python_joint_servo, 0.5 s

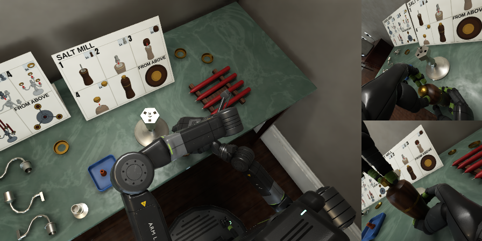R joints -5 10 -12 124 -151 42 -122, 436 -55 62, 32 88 -34, 94 -34 0, 38, tips 15 20 124, 23 72 125, 6 73 125, -10 43 56, -22 42 51. L joints 107 -4 -98 90 79 -108 137, 437 -55 176, 1 -1 -100, -68 -73 0, 29, tips 15 -25 124, 24 -69 126, 6 -69 125, -10 -40 66, -21 -39 60. Torso joints 276. Base. Camera 170 187 1055, 33 -25 -91, -50 -86 6
right.servo_j([-0.085, 0.178, -0.214, 2.160, -2.628, 0.725, -2.122])
right.gripper.move(0.038)
right.move_thumb(0.015, 0.020, 0.124)
right.move_index(0.023, 0.072, 0.125)
right.move_middle(0.006, 0.073, 0.125)
right.move_ring(-0.010, 0.043, 0.056)
right.move_little(-0.022, 0.042, 0.051)
left.servo_j([1.873, -0.065, -1.713, 1.571, 1.379, -1.890, 2.384])
left.gripper.move(0.029)
left.move_thumb(0.015, -0.025, 0.124)
left.move_index(0.024, -0.069, 0.126)
left.move_middle(0.006, -0.069, 0.125)
left.move_ring(-0.010, -0.040, 0.066)
left.move_little(-0.021, -0.039, 0.060)
torso.move(0.276)
base.move(0.000, 0.000, 0.000)

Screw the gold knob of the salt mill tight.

right.servo_j([-0.082, 0.178, -0.215, 2.167, -2.632, 0.731, -2.119])
right.gripper.move(0.023)
right.move_thumb(0.017, 0.056, 0.113)
right.move_index(0.022, 0.052, 0.119)
right.move_middle(0.005, 0.057, 0.120)
right.move_ring(-0.011, 0.042, 0.056)
left.servo_j([1.930, -0.269, -1.882, 1.085, 1.888, -2.014, 2.929])
left.move_little(-0.022, -0.039, 0.060)
torso.move(0.274)
